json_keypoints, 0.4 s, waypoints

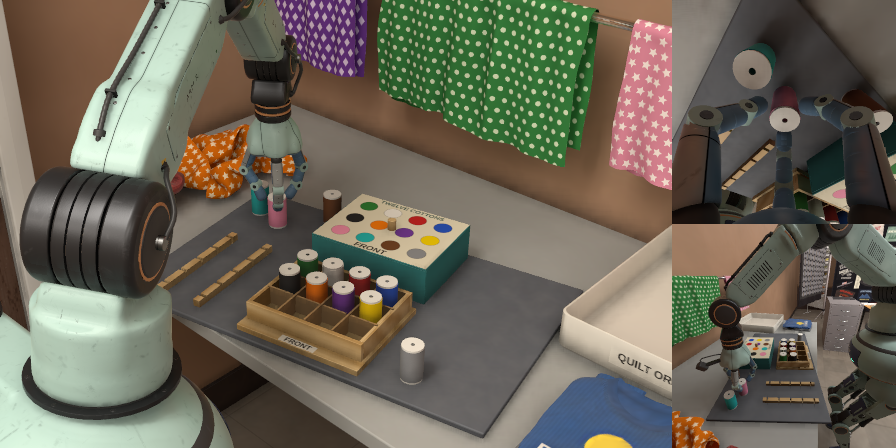R 512 311 846, 1 0 -100, 35 -94 0, 37, tips 0 -27 146, 22 13 146, -22 13 146. Base. Camera -447 -712 1603, 64 59 -50, 68 -74 0
{"arm": {"points": [511.4, 310.6, 965.9, 502.3, 337.7, 846.0, 522.1, 284.6, 845.8], "thumb": [0.0, -27.2, 145.9], "index": [22.4, 12.9, 145.9], "middle": [-22.5, 13.1, 145.8]}, "base": [0.0, 0.0, 0.000]}

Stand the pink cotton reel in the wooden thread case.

{"arm": {"points": [511.3, 310.5, 964.2, 504.1, 332.8, 844.3, 520.3, 289.4, 844.2], "thumb": [0.0, -21.1, 146.4], "index": [18.0, 10.4, 146.4], "middle": [-17.6, 10.2, 146.5]}}
